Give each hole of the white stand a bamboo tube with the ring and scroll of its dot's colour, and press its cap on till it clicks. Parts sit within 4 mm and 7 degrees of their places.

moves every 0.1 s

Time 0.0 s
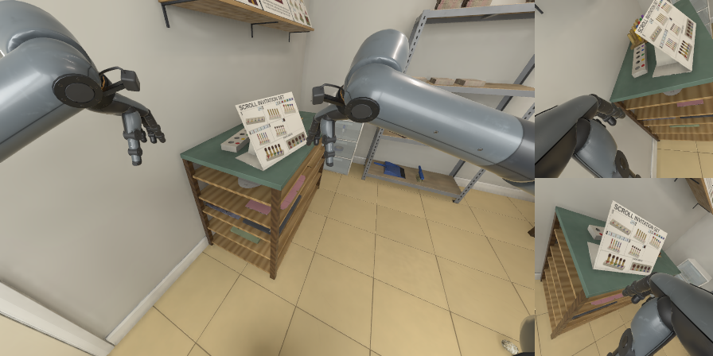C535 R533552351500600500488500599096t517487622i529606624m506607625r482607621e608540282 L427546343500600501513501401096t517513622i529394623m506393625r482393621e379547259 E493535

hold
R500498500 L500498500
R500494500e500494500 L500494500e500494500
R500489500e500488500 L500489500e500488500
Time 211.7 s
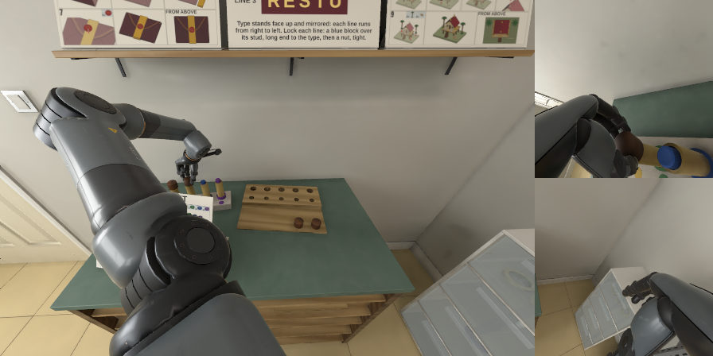C537 R627551258500600500579500561096t517487622i529606623m506607625r482607621e605539158 L413620401483597483574501433031t516476623i526429625m506429624r486457557e422528317 E552537

L496500496501500499500e495501495
L495500495505500495500
L495501495510500491500
L496501496513500489500
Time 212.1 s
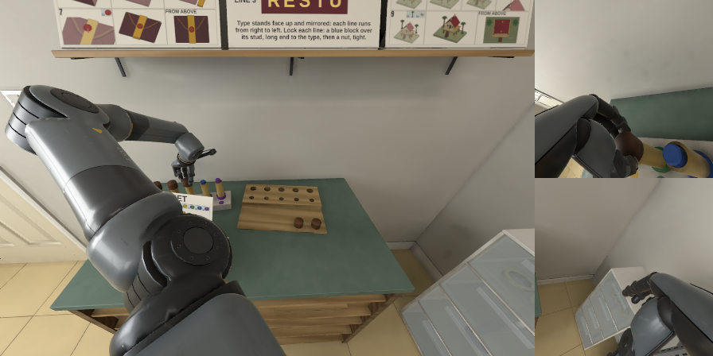C537 R627551258500600500579500561096t517487622i529606623m506607625r482607621e606539158 L411620400492600494574501433031t516476623i526429625m506429624r486457557e419526312 E552537

L497501496512500489500
L499502498507500493500
L501503501
hold
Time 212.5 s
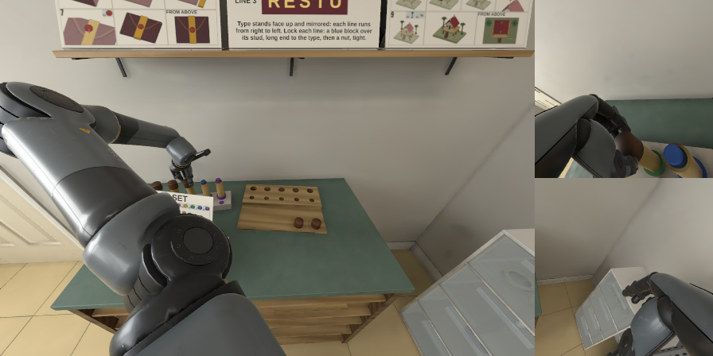C537 R627551258500600500579500561096t517487622i529606623m506607625r482607621e606539159 L412621400501600502574501433031t516476623i526429625m506429624r486457557e417524308 E552537

hold
hold
hold
hold
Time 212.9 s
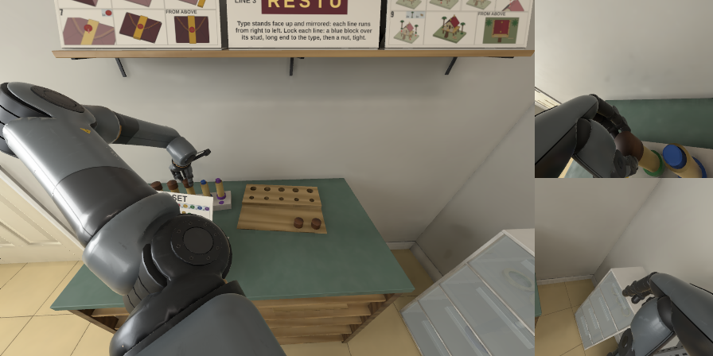C537 R627551258500600500579500561096t517487622i529606623m506607625r482607621e606539159 L411621400501600502574501433031t516476623i526429625m506429624r486457557e417524308 E552537

L500501500t503481495i499510498m500509497
L500502500t501494499i500503499m500503499
Lt500501500i500499500m500499500
Lt500501500i500499500
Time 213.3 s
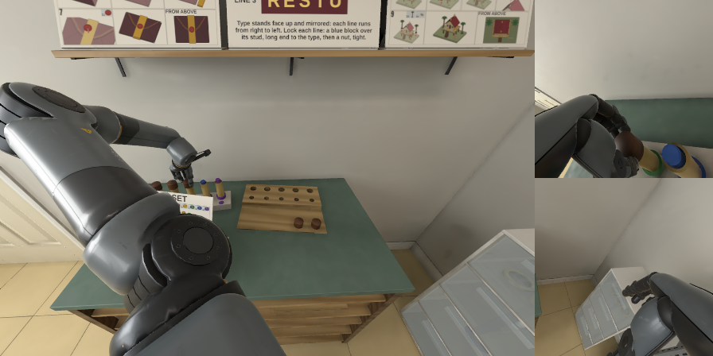C537 R627551258500600500579500561096t517487622i529606623m506607625r482607621e606539158 L411622400501600502574501433034t516478623i526427625m506428624r486457557e417525308 E552537

Lt500501500i500498500m500498500
Lt500502500i500498500m500498500
Lt500506500i501494500m500494500r500501501
L500498500t500507500m500494500r500501505
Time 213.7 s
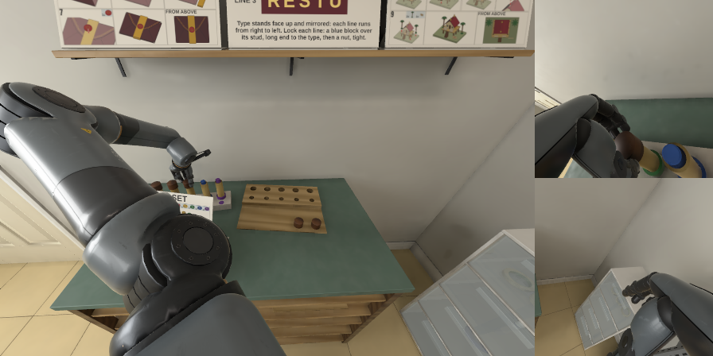C537 R627551258500600500579500561096t517487622i529606623m506607625r482607621e606539158 L411622400501600502574501433042t516482623i526423625m506424625r486457557e417525308 E552537

L500487500t500505500i500497500m500497500
L503476499t500502500r500501505
L515472496i500501500r500501505
L529476492e496495488
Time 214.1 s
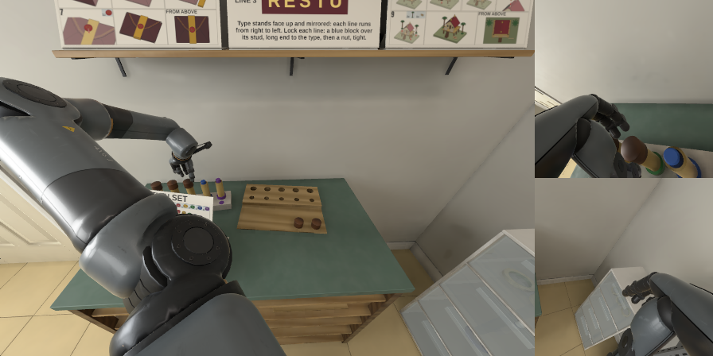C537 R627551258500600500579500561096t517487622i529606623m506607625r482607621e606539159 L416612399501600502574501433047t516485623i526422625m506422625r487459564e416522305 E552537

L541490489r500501503e499498496
L549504487t501499500r500501502e503501506
L552512486e505503512
L552513486e506505515
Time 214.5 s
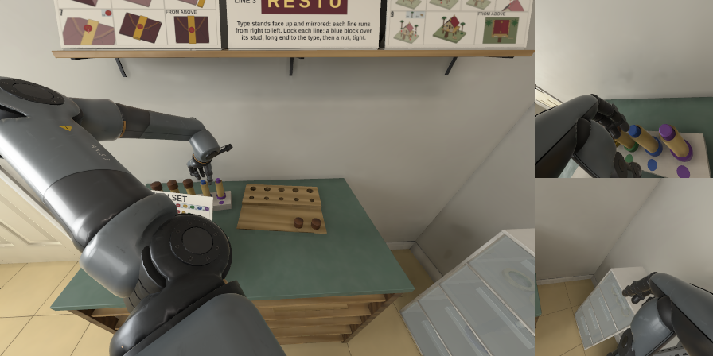C537 R627551258500600500579500561096t517487622i529606623m506607625r482607621e606539158 L437614393501600503574501433046t517485623i526422625m506422625r487460567e416522305 E552537

L552512486
L552511486
L552512485
L552512486499500500500
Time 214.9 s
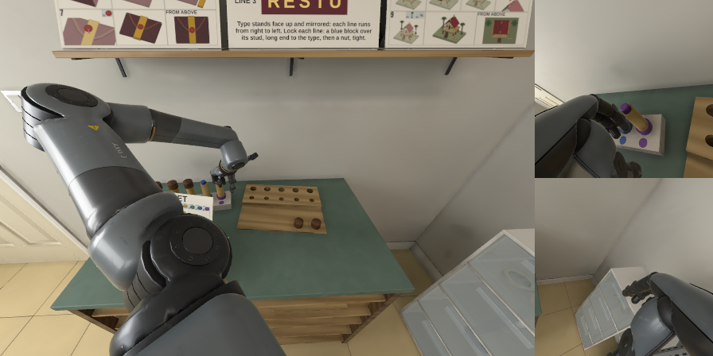C537 R627551258500600500579500561096t517487622i529606623m506607625r482607621e606539159 L460619386501600502575501433046t517484623i526422625m506422625r487460567e420525314 E552537

L552512486
L552512486
L552511486
L552511486
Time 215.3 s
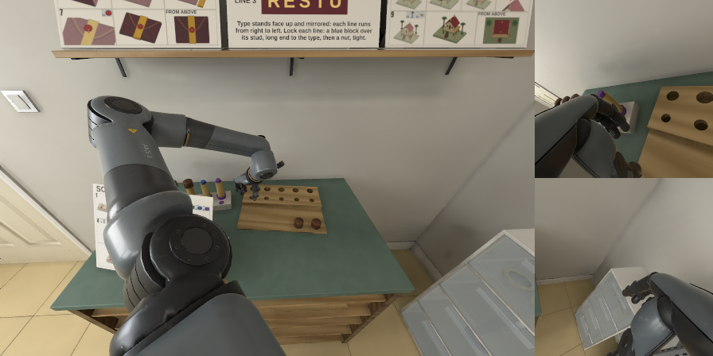C537 R627551258500600500579500561096t517487622i529606623m506607625r482607621e606539158 L483624380501600502575501433046t517484623i526422625m506422625r487460567e429532326 E552537

L551512486
L552511486
L552511486499500500500
L552511486e540519520
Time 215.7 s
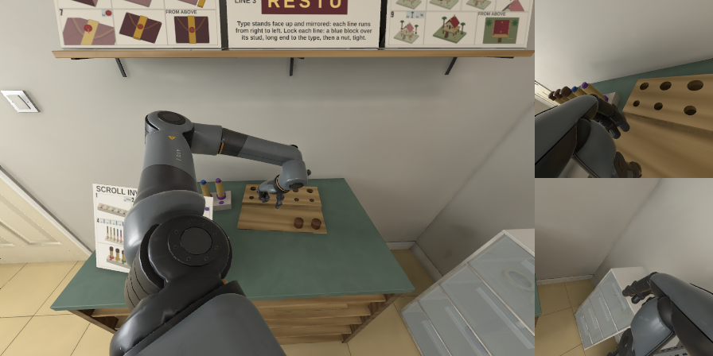C537 R627551258500600500579500561096t517487622i529606623m506607625r482607621e606539158 L506629373501600501575500434046t517484623i526422625m506422625r487460567e444542338 E552537

L551512485e543517517
L551511486
L549513487
L543514488
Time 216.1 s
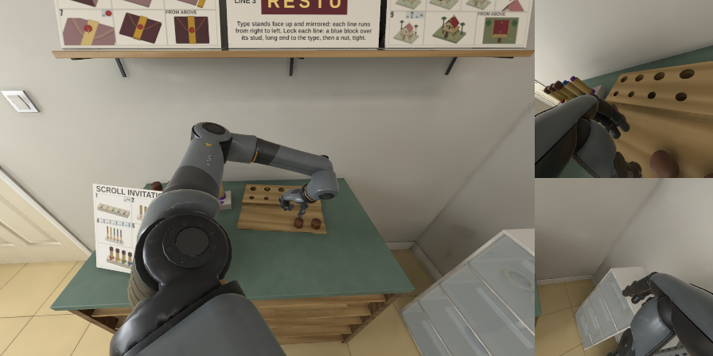C537 R627551258500600500579500561096t517487622i529606623m506607625r482607621e605539158 L528634367501600501575500434046t517484623i526422625m506422625r487460567e463550344 E552537

L527516492
L511517497
L501511499
L499503500
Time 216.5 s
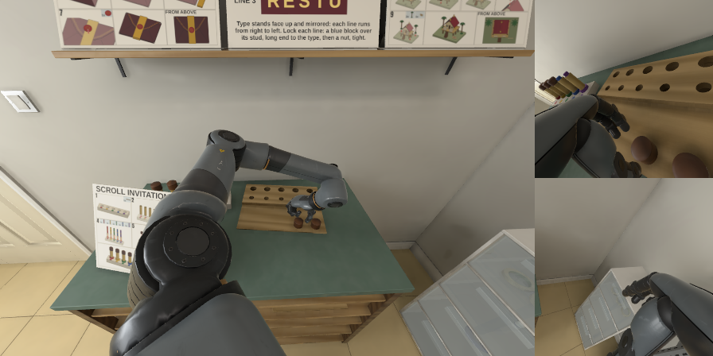C537 R627551258500600500579500561096t517487622i529606623m506607625r482607621e605539158 L533640366501600501575500434046t517484623i526422625m506422625r487460567e471555344 E552537

hold
hold
L501507503
L501514507
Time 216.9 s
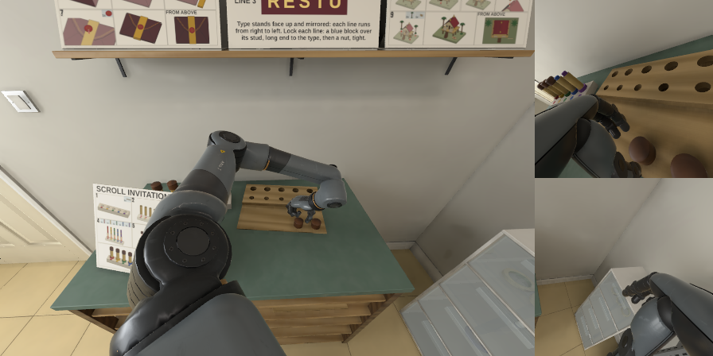C537 R627551258500600500579500561096t517487622i529606623m506607625r482607621e605539159 L533642367501600501575500434046t517484623i526422625m506422625r487460567e471556345 E552537

L500518506
L500519504
L500517501
L500513500t500497500i500503500m500503500
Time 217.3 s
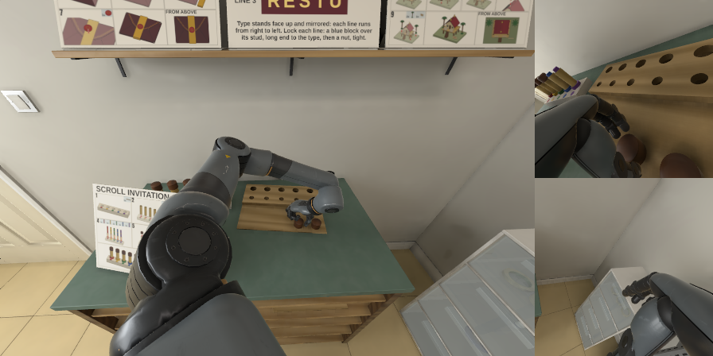C537 R627551258500600500579500561096t517487622i529606623m506607625r482607621e605539158 L533649368501600501575500434046t517484623i526422625m506422625r487460567e474560344 E552537

L499508500t500492500i499508500m500508500
L499504500t500499500i500502500m500502500
Lt500491499i500504499m500504499r500500499
Lt501479495i499509498m500509497r500500497
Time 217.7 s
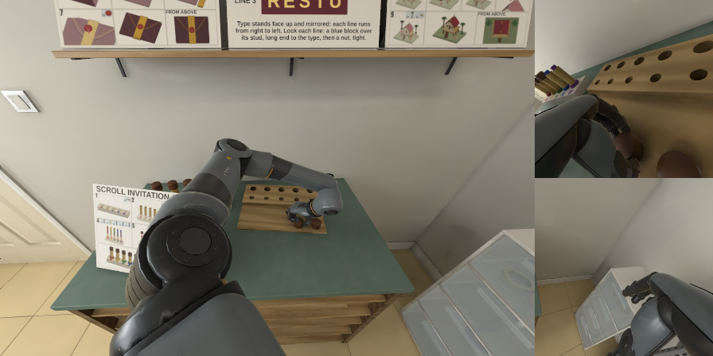C537 R627551258500600500579500561096t517487622i529606623m506607625r482607621e606539158 L533651368501600501575500434035t517478623i526427624m506427624r487460566e474561344 E552537

Lt503467490i499516496m500516495
Lt503468489i499517496m500515495r500500497
Li499518495m500516494r500500497
Lr500500497
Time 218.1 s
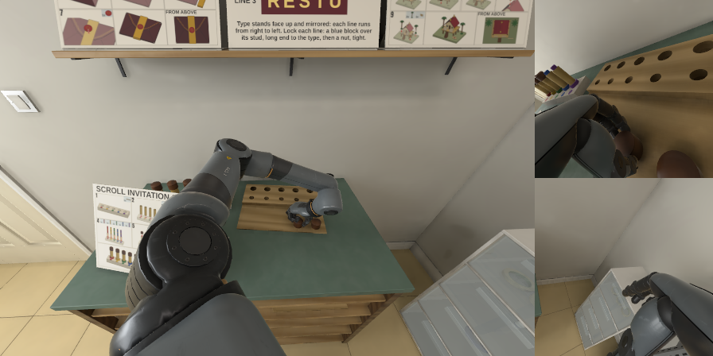C537 R627551258500600500579500561096t517487622i529606623m506607625r482607621e605539158 L533651368501600501575500434031t516475623i526428624m506428624r487460562e474561344 E552537

L500498500t504469489r500500497
L499488500r500500497
L497475501
L488465504499500501500r500499498
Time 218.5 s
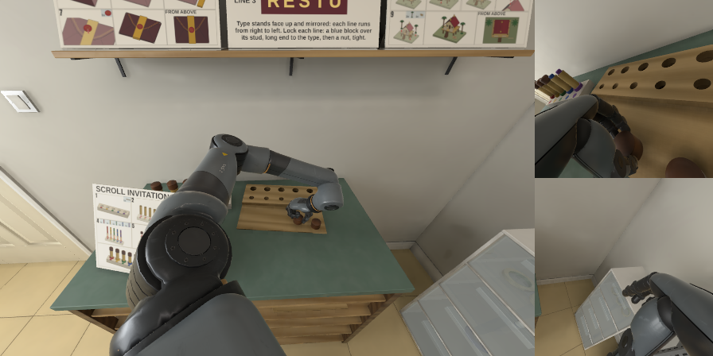C537 R627551258500600500579500561096t517487622i529606623m506607625r482607621e605539158 L532644369501600501575500433031t516476623i526428624m506429624r487460559e472558344 E552537

L477461508498500502500
L465468512498500502500
L457477515498500502500t504470490i499517496m500516495r500499499
L452483517497500502500
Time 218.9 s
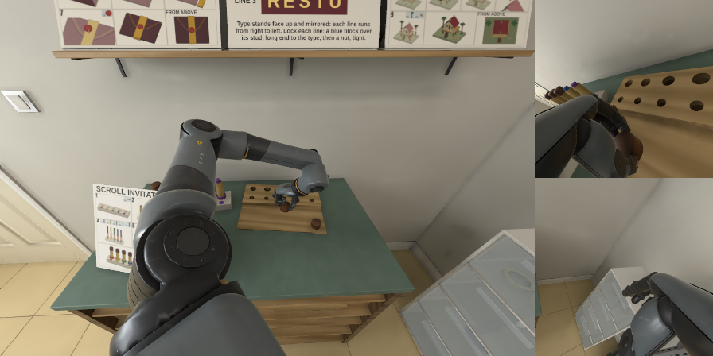C537 R627551258500600500579500561096t517487622i529606623m506607625r482607621e606539158 L516631375498600498575500433031t517476623i526428624m506429624r487459557e458548343 E552537

L451486517497500503500
L451486517497500503500t504471490m500515495r500499499
L451486517497500503500
L451486517497499503500t503472491i499516496m500514495
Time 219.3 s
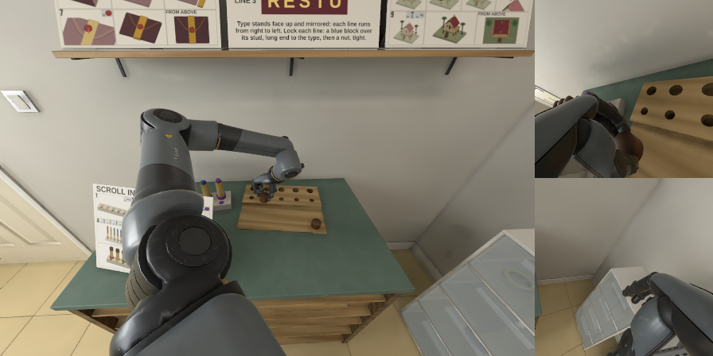C537 R627551258500600500579500561096t517487622i529606623m506607625r482607621e606539158 L494625382494600493574500433031t517476623i526428624m506429624r486457556e443540337 E552537

L451487516497499503500t503473491
L451486517497500502500i499515496
L451486517497500502500m500513495
L451486517498500503500
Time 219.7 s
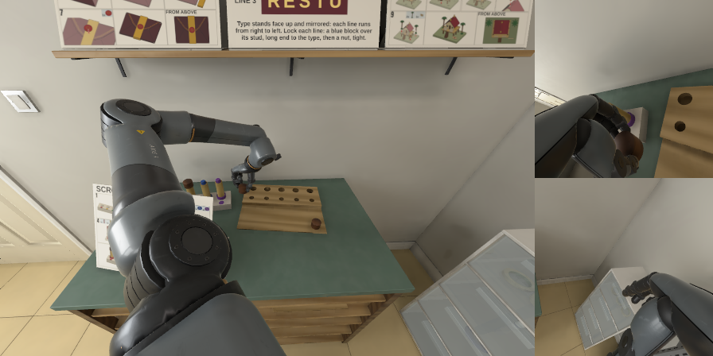C537 R627551258500600500579500561096t517487622i529606623m506607625r482607621e606539158 L472619390490599489575500434031t517476623i526428624m506429624r486457556e432534329 E552537

L452486517498500503500
L452486517497500502500
L451486517497500502500
L451486517498500502500
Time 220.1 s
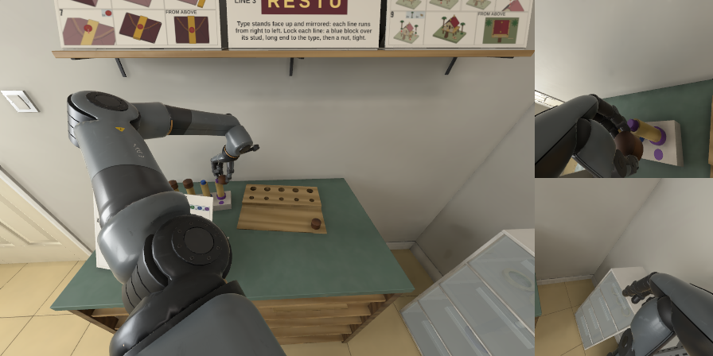C537 R627551258500600500579500561096t517487622i529606623m506607625r482607621e606539158 L450613397487598485575500433031t517476623i526428624m506429624r486457556e426529322 E552537

L452487517498500502500e491497490
L454488516498500502500
L459492514498500502500
L473503509499500502500
